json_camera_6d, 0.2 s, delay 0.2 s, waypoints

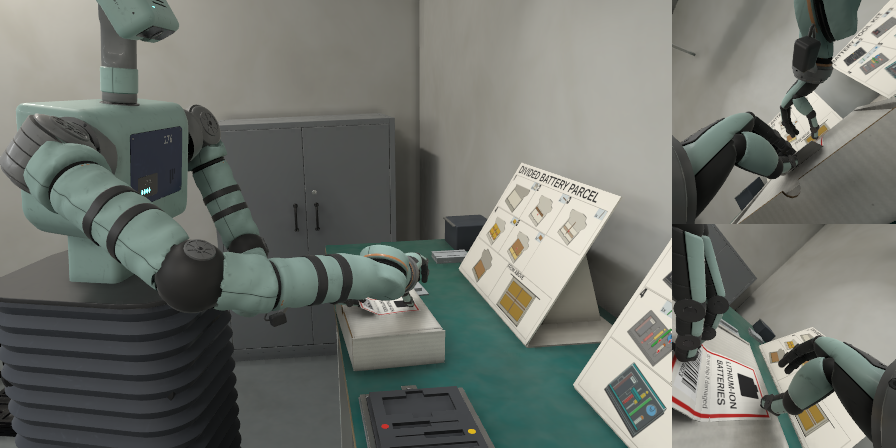R 146 121 1007, 30 67 68, 37 -73 57, 43, tips 13 12 104, 18 67 105, 3 67 105. L 43 138 1006, 80 54 25, -56 83 3, 0, tips 13 -32 104, 17 -41 105, 4 -43 105. Base. Camera 463, -4 -97 -25
{"right": {"position": [0.146, 0.121, 1.007], "rotation": [-0.881, -0.083, 0.466, 0.370, -0.735, 0.568], "gripper": 0.043, "thumb": [0.013, 0.012, 0.104], "index": [0.018, 0.067, 0.105], "middle": [0.003, 0.067, 0.105]}, "left": {"position": [0.043, 0.138, 1.006], "rotation": [0.192, 0.165, -0.967, -0.562, 0.827, 0.029], "gripper": 0.000, "thumb": [0.013, -0.032, 0.104], "index": [0.017, -0.041, 0.105], "middle": [0.004, -0.043, 0.105]}, "base": [0.000, 0.000, 0.000]}

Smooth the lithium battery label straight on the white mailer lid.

{"right": {"position": [0.145, 0.129, 1.015], "rotation": [-0.880, -0.083, 0.467, 0.370, -0.735, 0.568], "gripper": 0.045, "thumb": [0.012, 0.010, 0.105], "index": [0.018, 0.066, 0.105], "middle": [0.004, 0.066, 0.105]}, "left": {"position": [0.043, 0.137, 1.006], "rotation": [0.192, 0.166, -0.967, -0.563, 0.826, 0.030], "gripper": 0.000, "thumb": [0.014, -0.040, 0.101], "index": [0.016, -0.034, 0.102], "middle": [0.003, -0.041, 0.104]}, "base": [0.000, 0.001, -0.001]}
